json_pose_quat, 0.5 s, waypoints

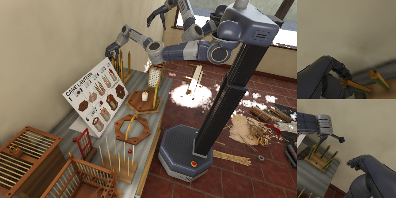R 476 -132 427, 0 0 -100, 100 0 0, 96, tips 15 -12 123, 21 106 124, 4 106 125, -13 107 122, -28 104 102. L 732 37 206, 0 0 -100, -97 -25 0, 14, tips 15 -30 124, 24 -58 126, 6 -60 125, -10 -40 61, -21 -39 55. Base. Camera 226 963 735, 17 -74 -65, -95 -29 9
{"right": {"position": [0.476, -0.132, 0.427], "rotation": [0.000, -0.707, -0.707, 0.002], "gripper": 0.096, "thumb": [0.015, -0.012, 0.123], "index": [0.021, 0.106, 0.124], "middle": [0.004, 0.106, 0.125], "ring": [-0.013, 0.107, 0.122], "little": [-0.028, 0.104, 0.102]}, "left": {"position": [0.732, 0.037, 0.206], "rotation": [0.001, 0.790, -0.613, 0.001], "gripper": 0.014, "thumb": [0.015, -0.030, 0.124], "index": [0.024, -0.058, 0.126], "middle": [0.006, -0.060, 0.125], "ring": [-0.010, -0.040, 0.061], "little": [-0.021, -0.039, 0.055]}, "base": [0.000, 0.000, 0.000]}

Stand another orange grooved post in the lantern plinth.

{"right": {"position": [0.476, -0.132, 0.428]}, "left": {"position": [0.682, 0.075, 0.282], "rotation": [0.000, 0.732, -0.681, 0.002], "gripper": 0.000, "thumb": [0.015, -0.040, 0.122], "index": [0.023, -0.055, 0.125], "middle": [0.006, -0.054, 0.123], "ring": [-0.010, -0.041, 0.057], "little": [-0.021, -0.041, 0.051]}}
